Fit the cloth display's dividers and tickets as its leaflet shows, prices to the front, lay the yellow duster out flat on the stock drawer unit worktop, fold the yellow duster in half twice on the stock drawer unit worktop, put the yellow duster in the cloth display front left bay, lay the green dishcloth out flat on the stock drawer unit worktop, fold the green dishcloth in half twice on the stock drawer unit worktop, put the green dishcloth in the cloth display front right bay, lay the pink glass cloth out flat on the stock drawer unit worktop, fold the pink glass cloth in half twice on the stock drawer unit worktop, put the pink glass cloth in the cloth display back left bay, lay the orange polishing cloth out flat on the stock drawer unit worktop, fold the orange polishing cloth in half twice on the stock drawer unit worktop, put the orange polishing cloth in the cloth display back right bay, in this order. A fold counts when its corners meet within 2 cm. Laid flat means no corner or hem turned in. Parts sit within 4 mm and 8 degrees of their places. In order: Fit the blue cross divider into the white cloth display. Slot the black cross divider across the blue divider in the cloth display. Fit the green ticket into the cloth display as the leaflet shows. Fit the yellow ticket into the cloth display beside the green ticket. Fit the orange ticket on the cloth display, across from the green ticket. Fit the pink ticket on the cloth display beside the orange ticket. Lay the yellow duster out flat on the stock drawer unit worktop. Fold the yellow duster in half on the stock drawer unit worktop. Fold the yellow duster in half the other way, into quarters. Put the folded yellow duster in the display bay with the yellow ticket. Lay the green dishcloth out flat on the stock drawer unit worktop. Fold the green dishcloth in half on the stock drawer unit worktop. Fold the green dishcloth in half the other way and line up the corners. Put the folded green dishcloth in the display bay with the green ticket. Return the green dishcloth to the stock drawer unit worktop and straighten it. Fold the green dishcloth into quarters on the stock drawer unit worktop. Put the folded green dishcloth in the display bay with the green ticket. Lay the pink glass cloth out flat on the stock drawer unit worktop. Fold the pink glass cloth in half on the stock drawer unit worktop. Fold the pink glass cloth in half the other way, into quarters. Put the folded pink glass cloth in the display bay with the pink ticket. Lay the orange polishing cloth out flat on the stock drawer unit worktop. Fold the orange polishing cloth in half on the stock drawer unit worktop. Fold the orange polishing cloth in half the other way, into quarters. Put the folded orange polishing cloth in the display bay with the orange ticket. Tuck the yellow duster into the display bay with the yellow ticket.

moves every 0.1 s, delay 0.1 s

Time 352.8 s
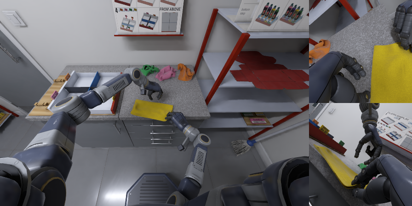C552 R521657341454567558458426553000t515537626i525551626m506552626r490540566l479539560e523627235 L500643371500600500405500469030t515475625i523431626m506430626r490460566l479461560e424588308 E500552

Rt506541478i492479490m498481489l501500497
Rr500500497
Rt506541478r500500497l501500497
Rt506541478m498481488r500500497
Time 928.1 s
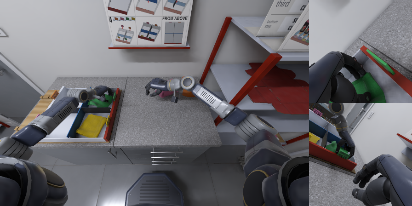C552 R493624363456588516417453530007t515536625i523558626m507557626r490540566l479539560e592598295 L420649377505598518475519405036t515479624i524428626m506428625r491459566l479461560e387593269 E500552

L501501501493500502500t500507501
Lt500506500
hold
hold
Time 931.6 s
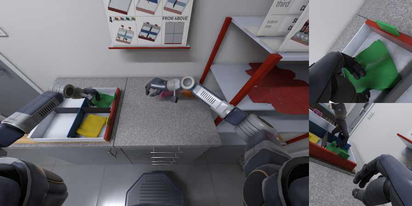C552 R493624363456588516417453530007t515536625i523558626m507557626r490540566l479539560e592598295 L404646362491600497477495403029t515474624i524430625m506430625r490460565l479461559e381583264 E500552

L500507499
L501504499
L501501499t500501500
Li500499500
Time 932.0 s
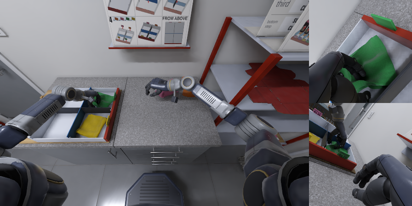C552 R493624363456588516417453530007t515536625i523558626m507557626r490540566l479539560e592598295 L404649362491600497477495403031t515476625i524430626m506430626r490460566l479461560e381585264 E500552

hold
Lt500499500i500501500m500501500
L500499498502501500500
L500500498506501499500i500502500m500502500e499504491
L500501498509500498500t500497499i500503499m500502499
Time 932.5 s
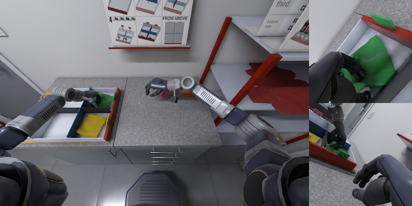C552 R493624363456588516417453530007t515536625i523558626m507557626r490540566l479539560e592598295 L403649362491600501476499403029t515475625i524431626m506431626r490460566l479461560e381585261 E500552

L501501499509500497500t500490498i500506498m500505498r500500498l500500498
L501500500508500498500t500495500i500504500m500505500r499500500l501500500
L502499501506500499500
L502500501504500499500t500499500m500501500r500500501
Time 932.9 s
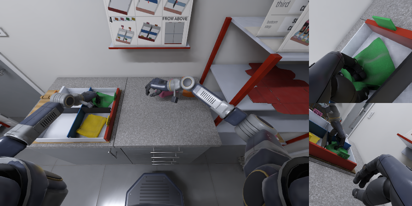C552 R493624363456588516417453530007t515536625i523558626m507557626r490540566l479539560e592598295 L404649363494599513476511404019t515470624i524436625m506436625r490460566l479461559e382590256 E500552

Lt501489497i499506498m500505498r500500498l500500498
Lt502483494i499509497m500508496r500500497
Lt501488496i499507498m500506498r500500497l501500497
Lt500496499i500502500m500502500r500500497l501500497
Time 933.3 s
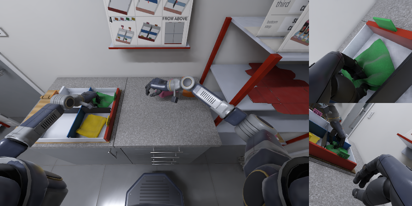C552 R493624363456588516417453530007t515536625i523558626m507557626r490540566l479539560e592598295 L404649363495599514476513404001t516458620i523442624m506441623r490460563l479461557e382591256 E500552

L501499499t500502501m500500501r500500497
Lr500500497l500500498
Lt499503502i500499501r500500497l500500498
Lt499504502m500499501r500499498l500499498
Lt499504502l500499499
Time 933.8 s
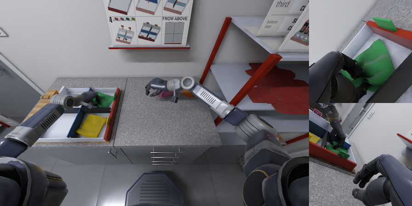C552 R493624363456588516417453530007t515536625i523558626m507557626r490540566l479539560e592598295 L404649363495599514476513404004t516460622i523442624m506441624r490460560l479461554e382591256 E500552

Lm500500501r500499501l500499501
Lr500500502l500500502
Lr500500503l500501503
Li501500500
L501499500t500498500i500502500m500501500r500500502
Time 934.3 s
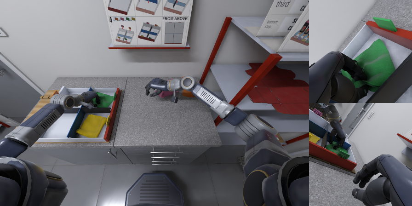C552 R493624363456588516417453530007t515536625i523558626m507557626r490540566l479539560e592598295 L404649363495599514476513404008t515464624i523441625m506441625r490459561l478460556e382591256 E500552

L501498502499500500500t501495499i500503499m500502499r500500499l501499499
L502498503498500501500t501491497i499504498m500504498r500499498l501499498
L502499504t502486495i499507498m499507497r500500497
L502499503t501485494i499507498m499508497r500500497l500500498
